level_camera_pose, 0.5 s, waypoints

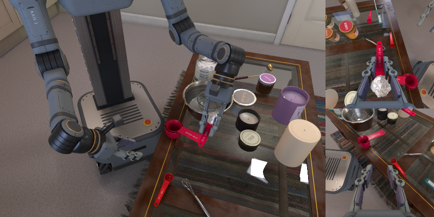R -96 644 445, 61 72 34, 47 2 -88, 42. L 138 603 492, -26 81 -53, -89 1 45, 18. Camera 1249, 0 72 69, 100 0 0
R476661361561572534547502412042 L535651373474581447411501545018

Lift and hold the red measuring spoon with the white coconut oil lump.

R497655365550565558575500434042 L513659382462578450420500561009
